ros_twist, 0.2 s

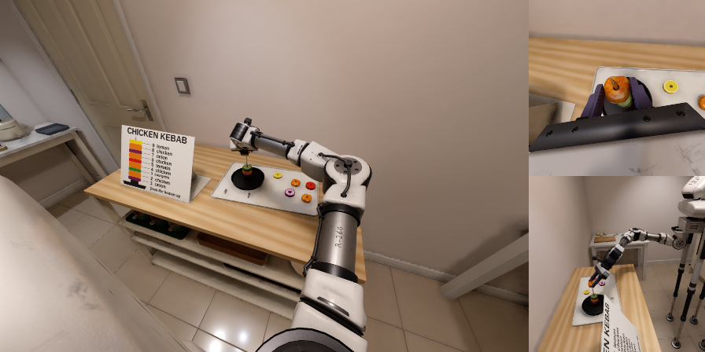R 822 479 191, 61 40 -68, 55 -84 0, 44. Base. Camera 244 43 608, 67 39 -62, 50 -86 0

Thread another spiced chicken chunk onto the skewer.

twist: {linear: {x: -0.005, y: -0.002, z: -0.197}, angular: {x: 0.00, y: 0.00, z: 0.00}}
gripper: {position: 0.040}
cmd_vel: {linear: {x: 0.000, y: 0.000}, angular: {z: 0.00}}
